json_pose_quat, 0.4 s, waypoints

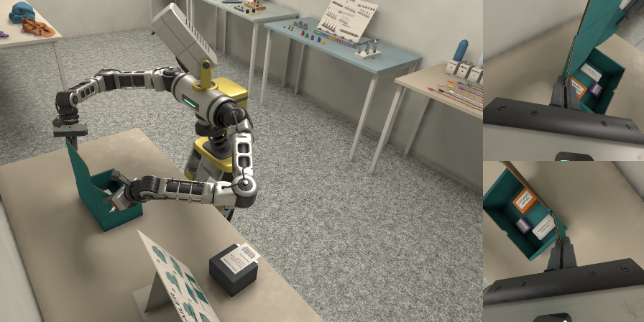R 533 -171 182, 19 35 -92, 86 -51 -1, 2. L 533 132 173, 42 -72 -55, -86 -51 1, 2. Base. Camera 829 1092 1030, -55 -59 -58, -76 64 7
{"right": {"position": [0.533, -0.171, 0.182], "rotation": [0.107, -0.852, -0.483, -0.173], "gripper": 0.002}, "left": {"position": [0.533, 0.132, 0.173], "rotation": [0.240, 0.766, -0.435, 0.408], "gripper": 0.002}, "base": [0.000, 0.000, 0.000]}

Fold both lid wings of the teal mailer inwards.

{"right": {"position": [0.520, -0.160, 0.183], "rotation": [0.070, -0.931, -0.304, -0.188], "gripper": 0.000}, "left": {"position": [0.518, 0.117, 0.170], "rotation": [0.153, 0.839, -0.283, 0.439], "gripper": 0.000}}
